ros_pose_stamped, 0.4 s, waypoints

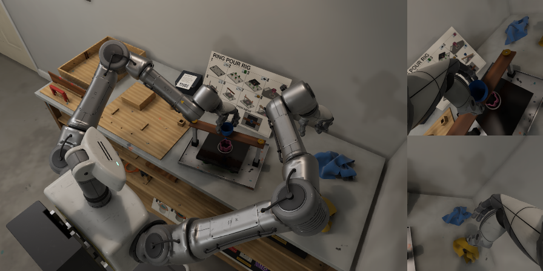R 692 -354 1202, 0 0 -100, 83 -56 0, 46, tips 14 20 134, 25 82 136, 7 82 135, -11 44 71. L 627 -46 1056, -7 -2 -100, -98 19 7, 64, tips 12 -11 134, 26 -91 136, 7 -90 135, -11 -43 70. Base. Camera -76 -501 2002, 49 41 -77, 63 -77 0
right_pose: {position: {x: 0.6917, y: -0.3540, z: 1.2017}, orientation: {x: 0.883, y: 0.469, z: 0.001, w: 0.000}}
right_gripper: {position: 0.0456}
right_thumb: {thumb_x: 0.0136, thumb_y: 0.0200, thumb_z: 0.1339}
right_index: {index_x: 0.0253, index_y: 0.0818, index_z: 0.1357}
right_middle: {middle_x: 0.0070, middle_y: 0.0817, middle_z: 0.1354}
right_ring: {ring_x: -0.0111, ring_y: 0.0437, ring_z: 0.0710}
left_pose: {position: {x: 0.6271, y: -0.0462, z: 1.0562}, orientation: {x: 0.637, y: -0.770, z: -0.014, w: 0.036}}
left_gripper: {position: 0.0636}
left_thumb: {thumb_x: 0.0121, thumb_y: -0.0109, thumb_z: 0.1339}
left_index: {index_x: 0.0258, index_y: -0.0909, index_z: 0.1357}
left_middle: {middle_x: 0.0067, middle_y: -0.0905, middle_z: 0.1353}
left_ring: {ring_x: -0.0106, ring_y: -0.0435, ring_z: 0.0704}
base: {forward: 0.0000, left: 0.0000, turn_left: 0.000}

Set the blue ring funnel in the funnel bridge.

right_pose: {position: {x: 0.6915, y: -0.3536, z: 1.2019}, orientation: {x: 0.885, y: 0.466, z: 0.003, w: 0.002}}
right_thumb: {thumb_x: 0.0135, thumb_y: 0.0198, thumb_z: 0.1339}
right_index: {index_x: 0.0253, index_y: 0.0820, index_z: 0.1357}
right_middle: {middle_x: 0.0069, middle_y: 0.0811, middle_z: 0.1354}
right_ring: {ring_x: -0.0110, ring_y: 0.0430, ring_z: 0.0707}
left_pose: {position: {x: 0.5963, y: -0.0304, z: 1.1040}, orientation: {x: 0.637, y: -0.770, z: -0.014, w: 0.036}}
left_gripper: {position: 0.0693}
left_thumb: {thumb_x: 0.0121, thumb_y: -0.0079, thumb_z: 0.1339}
left_index: {index_x: 0.0258, index_y: -0.0939, index_z: 0.1357}
left_middle: {middle_x: 0.0067, middle_y: -0.0935, middle_z: 0.1353}
left_ring: {ring_x: -0.0105, ring_y: -0.0433, ring_z: 0.0711}
base: {forward: 0.0000, left: -0.0001, turn_left: -0.001}
